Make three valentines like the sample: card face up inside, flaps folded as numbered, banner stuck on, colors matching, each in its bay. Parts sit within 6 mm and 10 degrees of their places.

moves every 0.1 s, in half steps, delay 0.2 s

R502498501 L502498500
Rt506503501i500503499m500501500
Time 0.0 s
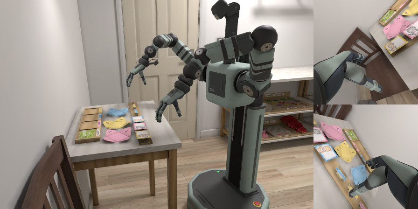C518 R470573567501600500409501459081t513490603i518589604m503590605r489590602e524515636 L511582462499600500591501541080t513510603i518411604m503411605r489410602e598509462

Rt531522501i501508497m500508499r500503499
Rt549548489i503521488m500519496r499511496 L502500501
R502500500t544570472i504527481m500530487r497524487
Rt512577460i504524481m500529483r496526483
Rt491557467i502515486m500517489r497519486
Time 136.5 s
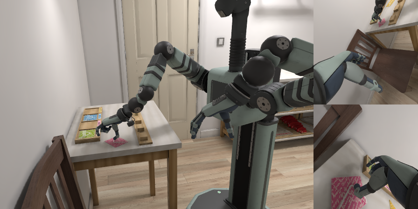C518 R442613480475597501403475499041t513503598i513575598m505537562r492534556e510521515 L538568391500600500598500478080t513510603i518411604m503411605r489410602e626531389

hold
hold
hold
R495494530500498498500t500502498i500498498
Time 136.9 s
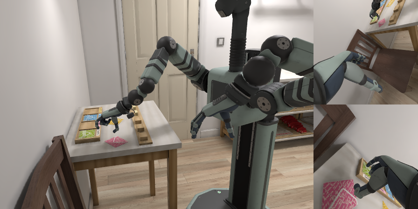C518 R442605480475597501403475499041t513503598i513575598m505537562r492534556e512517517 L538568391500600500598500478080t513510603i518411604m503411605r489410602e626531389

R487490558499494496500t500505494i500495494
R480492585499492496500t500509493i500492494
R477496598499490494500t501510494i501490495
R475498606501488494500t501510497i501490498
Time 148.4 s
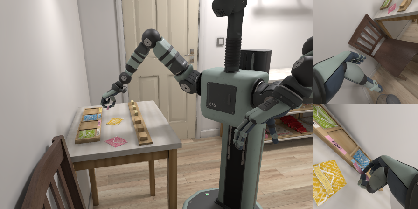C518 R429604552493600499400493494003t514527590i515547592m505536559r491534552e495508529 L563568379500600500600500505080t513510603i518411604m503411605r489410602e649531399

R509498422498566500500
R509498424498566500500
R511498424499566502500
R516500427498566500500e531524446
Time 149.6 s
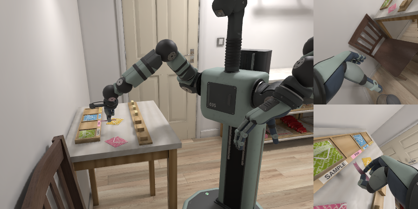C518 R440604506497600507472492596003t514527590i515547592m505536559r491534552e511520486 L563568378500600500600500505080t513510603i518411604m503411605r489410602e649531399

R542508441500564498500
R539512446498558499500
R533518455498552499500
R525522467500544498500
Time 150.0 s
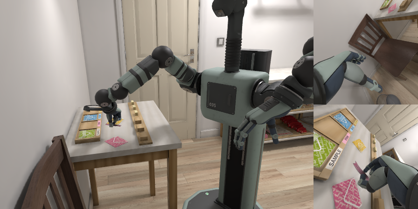C518 R449605491501600508524492597002t515527591i515547592m505537558r491534552e506526484 L563568378500600500600500505080t513510603i518411604m503411605r489410602e649531399

R517526478500534498500
R511528485498520499500
R506530492498510500500
R503520497
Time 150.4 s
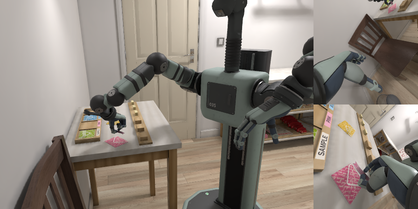C518 R455609483504600507553492584002t515527590i515547592m505536558r491534552e500532485 L563568378500600500600500505080t513510603i518411604m503411605r489410602e649531399

hold
hold
hold
hold
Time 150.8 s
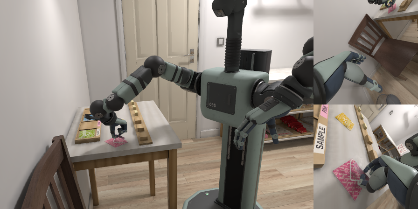C518 R456614482504600506557492582002t515527590i515547592m505536558r491534552e498535485 L563568378500600500600500505080t513510603i518411604m503411605r489410602e649531399

hold
R499500504
hold
hold
R501500504
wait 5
R499514506500506498500
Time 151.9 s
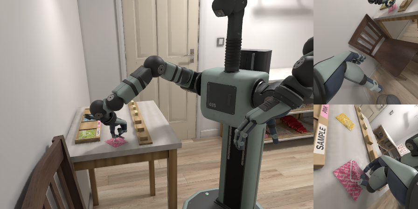C518 R456614482504600506557492582002t515527590i515547592m505536558r491534552e498535485 L563568378500600500600500505080t513510603i518411604m503411605r489410602e649531399

R496528511500512498500e478522509
R496532511500510498500e479520509
R499524506500504500500
R503512503
hold
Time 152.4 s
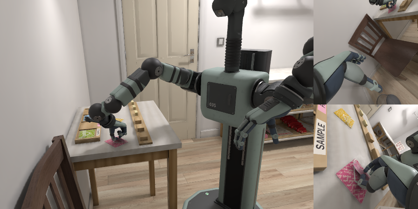C518 R455618483506600506561492579002t515527590i515547592m505536558r491534552e495537487 L563568378500600500600500505080t513510603i518411604m503411605r489410602e649531399

hold
R500502502
hold
Ri500498500
Rt500499501i500502501m500500501
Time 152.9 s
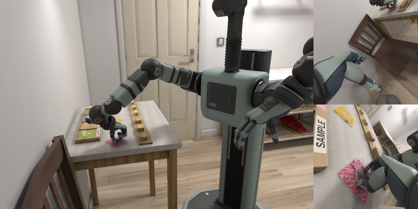C518 R455619483505600506562492578002t515527590i515547591m505536558r491534552e495538487 L563568378500600500600500505080t513510603i518411604m503411605r489410602e649531399

Rt499493502i498512501m500500502r500500502
Rt499488501i498518500m500500504r500500503
R501500504t499486500m500500504r500500503
Rt499488500i499509499
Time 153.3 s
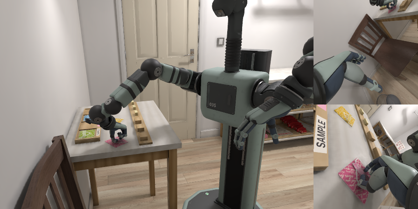C518 R455620483505600506562492578007t514525591i515553592m505536559r491534553e495538487 L563568378500600500600500505080t513510603i518411604m503411605r489410602e649531399

Rt499490500
Rt500493500
hold
hold
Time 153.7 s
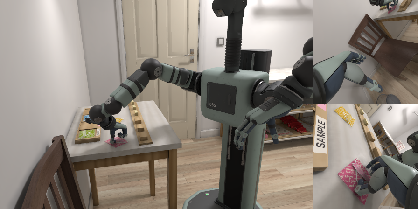C518 R455619483505600506562492578026t513512590i513565591m505536563r491534555e495538487 L563568378500600500600500505080t513510603i518411604m503411605r489410602e649531399

R500500502t501497499
R500498502t501498499
R500494500500502500500
R496486499493504506500t502500499
R490480494486508511500t501502499
R487480489481510515500t500503500
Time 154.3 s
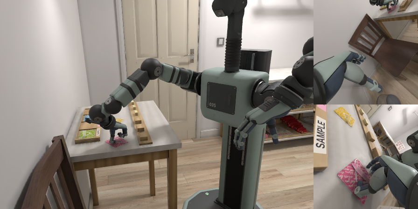C518 R455619483505600506562492578029t514509591i513565591m505536563r491534555e495537487 L563568378500600500600500505080t513510603i518411604m503411605r489410602e649531399

R484486485481510517500
R482492486483510516500
R485496487487508513500t499501500
R492498492492504508500
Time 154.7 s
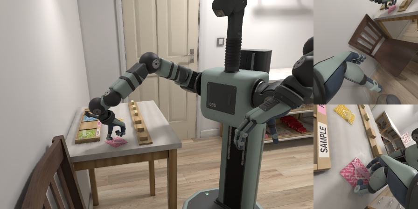C518 R452615480496600495567507574026t514512591i513565591m505536563r491534555e493531493 L563568378500600500600500505080t513510603i518411604m503411605r489410602e649531399

R498500499497502503500
hold
hold
R502510501
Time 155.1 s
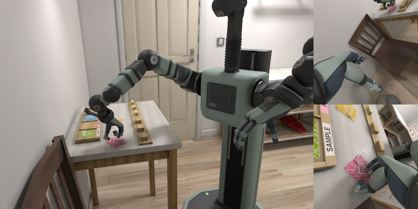C518 R450615478489599489569516571025t513513591i513565591m505536563r491534555e491529496 L563568378500600500600500505080t513510603i518411604m503411605r489410602e649531399

R502522501
R500524502
R499518502
R499512502
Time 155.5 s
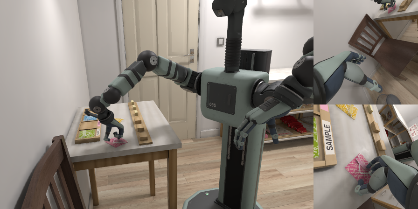C518 R450617478489599489569516571025t513513591i513565591m505536563r491534555e490531496 L563568378500600500600500505080t513510603i518411604m503411605r489410602e649531399

hold
R498504500i500501502
R498496500
R499488502i499502503
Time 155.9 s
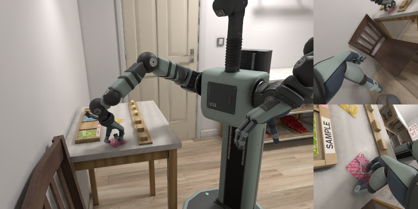C518 R450619478489599489569516571025t513513591i514565590m505536563r491534555e490532496 L563568378500600500600500504080t513510603i518411604m503411605r489410602e649531399

R500480502498500500500
R503482503
Ri500499499
hold
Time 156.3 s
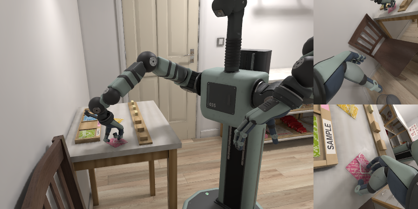C518 R450617477489599489569516571026t513513591i513567592m505536563r491534555e491531496 L563568378500600500600500505080t513510603i518411604m503411605r489410602e649531399

hold
hold
hold
R501492504501500498500t499496500i499504500
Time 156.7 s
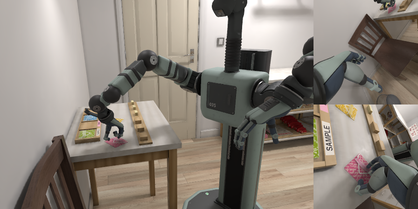C518 R450616478489599488569516571026t513513591i513566592m505536563r491534555e491530496 L563568378500600500600500505080t513510603i518411604m503411605r489410602e649531399

R501486506505500497500t499493504i499507504
R504484507509498494500t499490508i500508507
R506486509510498491500t500489511i500511511
R507490511510498491500t501491510i500509510
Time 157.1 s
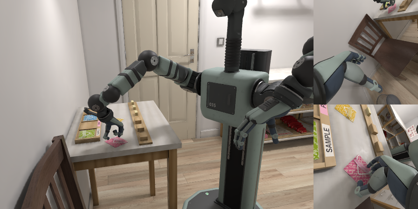C518 R450614478491599491569513571032t513509593i512570594m505536563r491534555e492530495 L563568378500600500600500505080t513510603i518411604m503411605r489410602e649531399

R505496511513498493500i500506506
R505500511513498493500t500498502
R504504509511498493500t499499501
R503508505505500495500
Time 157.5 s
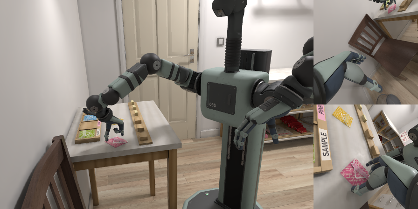C518 R451612480497600499568503573049t513498604i512582605m505536563r491534555e494533491 L563568378500600500600500505080t513510603i518411604m503411605r489410602e649531399

R503514503t500499500
R501520504
R501522504
R500520502
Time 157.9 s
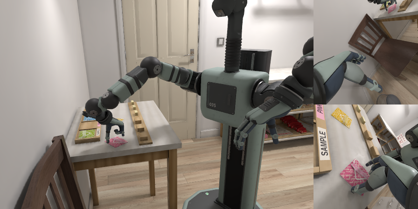C518 R452614481500600503568498573049t513497604i512581605m505536563r491534555e494536488 L563568378500600500600500505080t513510603i518411604m503411605r489410602e649531399

R500516502
R500510502
hold
hold
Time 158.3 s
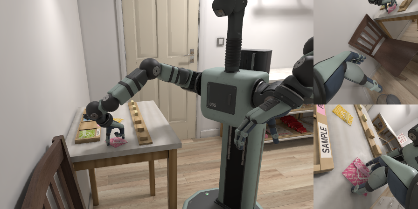C518 R452617481499600503568499573049t513497604i513581605m505536563r491534555e493538488 L563568378500600500600500505080t513510603i518411604m503411605r489410602e649531399

hold
R501514504t500503497i500496496
R501516504t500505494i500494494
hold
R501516504t500507494i500495495
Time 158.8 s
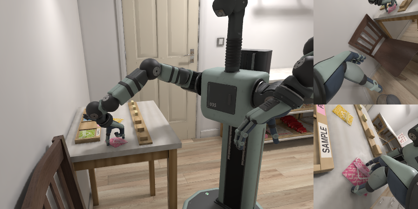C518 R452617481499600502568499573049t512497603i512581603m505536563r491534555e493538488 L563568378500600500600500505080t513510603i518411604m503411605r489410602e649531399

Rt500506500i500496500m500500499
R503508505t500507500i500493500m500500497r500500498
R503496503
R503486503t501507499i501493499m500500497r500500497
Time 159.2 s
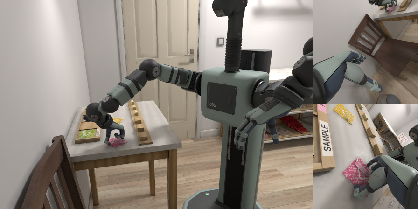C518 R452619481499600502568499573042t512502597i512577598m505536562r491534555e493539488 L563568378500600500600500505080t513510603i518411604m503411605r489410602e649531399

R501476504m500500497
R501468504t500504499r500500498
R496462509500494500500i500496499m500500497r500500498
R491462514500486500500
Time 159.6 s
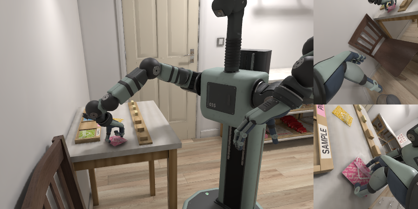C518 R452615481500600503568498573037t513505597i513574598m505537558r491534552e493537488 L563568378500600500600500505080t513510603i518411604m503411605r489410602e649531399

R482468521500472500500
R475476526500458502500r500501499
R470484531500444502500
R467488536500438502500
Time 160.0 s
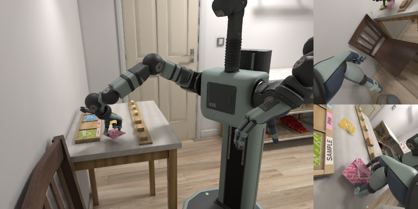C518 R450609483499600502560498580038t512505597i512574597m505537556r491534551e496533488 L563568378500600500600500505080t513510603i518411604m503411605r489410602e649531399

R463492537500436500500
R462496540500434500500
R462498540500434502500
R464500539500436502500
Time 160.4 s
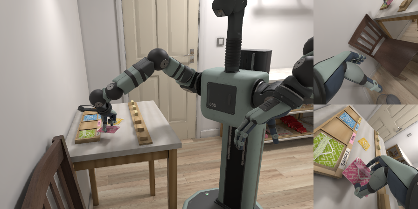C518 R442606490498600501516499599038t512505597i512574597m505537556r491535550e502528486 L563568378500600500600500505080t513510603i518411604m503411605r489410602e649531399

R463500537499436502500e518482500
R461500538498434500500
R462498540500434500500
R462500540500436502500
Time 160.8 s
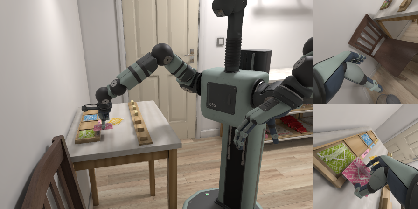C518 R434606498498600499470500595038t512505597i512574597m505537556r491535550e506523486 L563568378500600500600500505080t513510603i518411604m503411605r489410602e649531399

R462500540499436502500
R462500540498434500500
R462500540500434500500
R461500538500434500500
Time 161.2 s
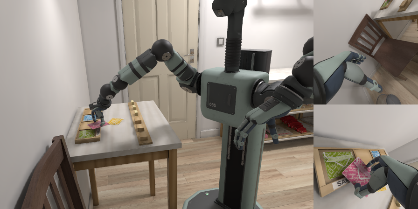C518 R426606505498600498430500571038t512505597i512574597m505537556r491535550e507519489 L563568378500600500600500505080t513510603i518411604m503411605r489410602e649531399

R461500538500434502500
R462502540500436502500
R464502539500438500500
R465502537500440500500
